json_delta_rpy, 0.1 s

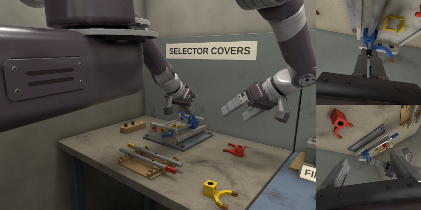R 583 -262 147, 22 74 -64, -82 49 28, 94. L 678 -70 112, 69 -17 -70, 23 97 0, 12. Camera -175 -393 345, 86 47 -22, 48 -88 -1

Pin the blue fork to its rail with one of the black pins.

{"right": {"grip": 1.00}, "left": {"position": {"x": 0.4, "y": -0.2, "z": -0.2}, "grip": 0.06}}
